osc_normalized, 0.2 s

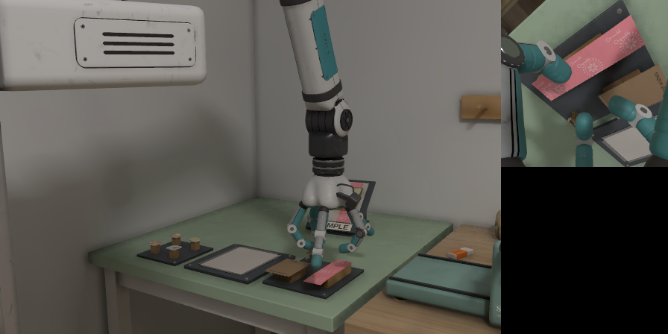R 580 127 68, 0 0 -100, -28 96 0, 47, tips 0 -32 133, 113 -37 129, 19 25 132, -19 25 132, -113 -37 129. Base. Camera -152 -584 404, 60 78 -17, 79 -61 -2

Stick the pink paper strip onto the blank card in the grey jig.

[0.001, 0.001, -0.051, 0.000, 0.000, 0.000, 0.40, 0.000, 0.000, 0.000, 0.000, 0.000, 0.000, 0.000, 0.000, 0.000, 0.000, 0.000, 0.000, 0.000, 0.000, 0.000, 0.000, 0.000, 0.000]
